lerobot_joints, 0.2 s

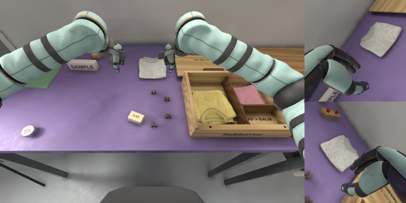R joints 76 40 -49 98 80 -102 84, 580 -66 161, 0 0 -100, 98 21 0, 30, tips 13 18 105, 18 61 105, 4 60 105. L joints 75 50 -50 102 82 -97 82, 581 124 162, 0 0 -100, -99 17 0, 30, tips 13 -18 105, 18 -60 105, 3 -61 105. Torso joints 221. Base. Head 0 45. Camera 153 -1 515, 59 0 -81, 0 -100 0
{"right_j1.pos": 76.1, "right_j2.pos": 39.7, "right_j3.pos": -49.2, "right_j4.pos": 97.5, "right_j5.pos": 79.8, "right_j6.pos": -101.7, "right_j7.pos": 83.9, "right_grip.pos": 38, "right_thumb_x.pos": 13.0, "right_thumb_y.pos": 17.6, "right_thumb_z.pos": 104.6, "right_index_x.pos": 17.7, "right_index_y.pos": 60.7, "right_index_z.pos": 105.3, "right_middle_x.pos": 3.6, "right_middle_y.pos": 60.2, "right_middle_z.pos": 105.0, "left_j1.pos": 74.7, "left_j2.pos": 50.1, "left_j3.pos": -50.4, "left_j4.pos": 101.7, "left_j5.pos": 82.4, "left_j6.pos": -96.8, "left_j7.pos": 81.7, "left_grip.pos": 37, "left_thumb_x.pos": 12.8, "left_thumb_y.pos": -18.4, "left_thumb_z.pos": 104.5, "left_index_x.pos": 17.7, "left_index_y.pos": -60.4, "left_index_z.pos": 105.2, "left_middle_x.pos": 3.3, "left_middle_y.pos": -60.8, "left_middle_z.pos": 105.0, "t1.pos": 221.1, "forward.pos": 0.0, "left.pos": 0.0, "turn_left.pos": 0.0, "pan.pos": 0.0, "tilt.pos": 45.0}

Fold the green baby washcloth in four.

{"right_j1.pos": 76.1, "right_j2.pos": 39.7, "right_j3.pos": -49.2, "right_j4.pos": 97.5, "right_j5.pos": 79.8, "right_j6.pos": -101.7, "right_j7.pos": 83.9, "right_grip.pos": 38, "right_thumb_x.pos": 12.9, "right_thumb_y.pos": 17.8, "right_thumb_z.pos": 104.6, "right_index_x.pos": 17.7, "right_index_y.pos": 61.1, "right_index_z.pos": 105.3, "right_middle_x.pos": 3.6, "right_middle_y.pos": 60.3, "right_middle_z.pos": 105.0, "left_j1.pos": 74.7, "left_j2.pos": 50.2, "left_j3.pos": -50.4, "left_j4.pos": 101.7, "left_j5.pos": 82.4, "left_j6.pos": -96.7, "left_j7.pos": 81.6, "left_grip.pos": 37, "left_thumb_x.pos": 13.0, "left_thumb_y.pos": -18.3, "left_thumb_z.pos": 104.5, "left_index_x.pos": 17.7, "left_index_y.pos": -60.2, "left_index_z.pos": 105.2, "left_middle_x.pos": 3.4, "left_middle_y.pos": -60.9, "left_middle_z.pos": 105.0, "t1.pos": 221.1, "forward.pos": 0.9, "left.pos": 60.6, "turn_left.pos": 0.0, "pan.pos": 0.1, "tilt.pos": 45.0}
